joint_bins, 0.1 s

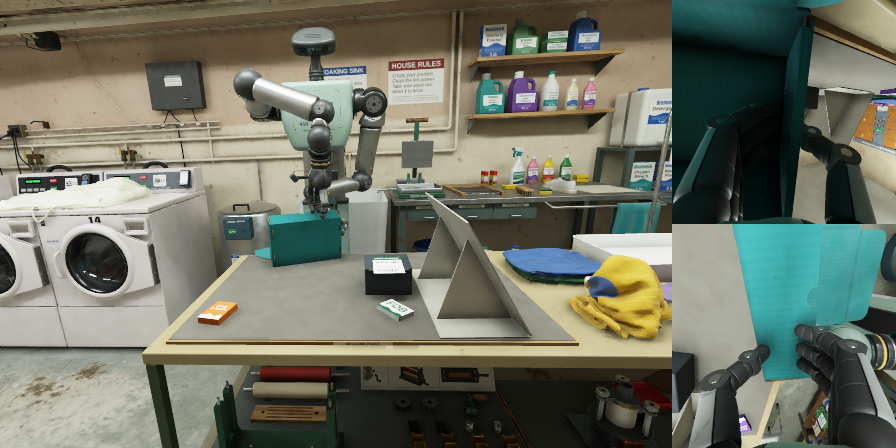R joints 98 -3 -116 76 -71 24 -30, 489 34 1003, -18 -6 -98, -93 -32 19, 29, tips 0 -26 145, 23 21 146, 0 21 147, -23 22 147. L joints -15 -5 -49 99 70 -9 -98, 464 81 918, 87 34 -36, -36 93 0, 13, tips 0 17 144, 23 -14 145, 0 -14 145, -23 -14 145. Torso joints 859. Base. Camera 1567 145 1222, -97 -6 -24, -5 100 -4

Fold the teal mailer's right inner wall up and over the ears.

128 128 128 128 128 128 128 86 128 128 128 128 128 128 128 128 128 128 128 128 128 128 128 129 128 128 128 28 128 128 128 128 131 128 128 131 128 128 131 128 128 128 128 128
